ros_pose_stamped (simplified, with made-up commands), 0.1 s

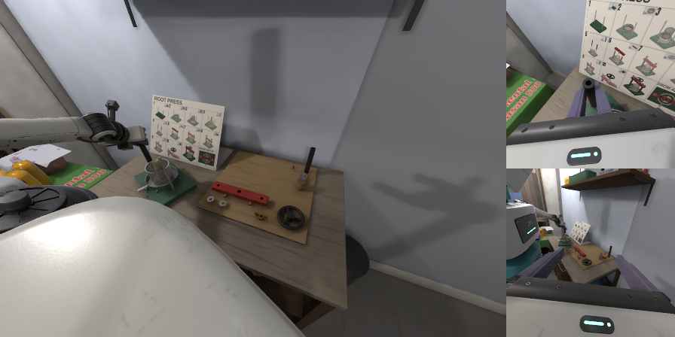R 376 -295 410, 22 96 -18, 97 -23 -6, 128. L 253 807 168, 40 64 -65, 85 -52 1, 20. Base. Head 43 41. Camera 131 57 552, 55 51 -66, 68 -73 0
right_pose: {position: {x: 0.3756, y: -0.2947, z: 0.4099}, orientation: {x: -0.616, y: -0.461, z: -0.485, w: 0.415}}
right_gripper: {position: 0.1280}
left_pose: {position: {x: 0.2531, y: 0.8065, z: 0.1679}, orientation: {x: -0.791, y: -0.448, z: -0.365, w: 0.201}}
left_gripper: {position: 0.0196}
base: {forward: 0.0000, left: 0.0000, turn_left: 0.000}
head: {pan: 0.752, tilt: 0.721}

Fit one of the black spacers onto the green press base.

right_pose: {position: {x: 0.3757, y: -0.2943, z: 0.4100}, orientation: {x: -0.617, y: -0.461, z: -0.485, w: 0.415}}
left_pose: {position: {x: 0.2532, y: 0.8066, z: 0.1376}, orientation: {x: -0.792, y: -0.448, z: -0.364, w: 0.199}}
left_gripper: {position: 0.0000}
base: {forward: 0.0000, left: 0.0001, turn_left: 0.000}
head: {pan: 0.750, tilt: 0.721}
